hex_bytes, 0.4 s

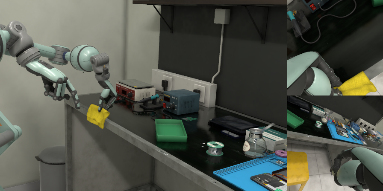R -240 268 946, 1 100 0, 99 -1 -10, 0, tips 33 78 94, 29 109 121, 5 40 64, -10 38 59. L -165 431 1496, -36 90 -24, -75 -43 -50, 0, tips 14 -35 126, 23 -49 125, 7 -51 126, -10 -43 55. Camera 460, 1 23 97, 100 -4 0

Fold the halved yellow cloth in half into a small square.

800800800800800800FFF800800800800800800800800800800800800800668740800800800FFF800800800800800800800800800800800800
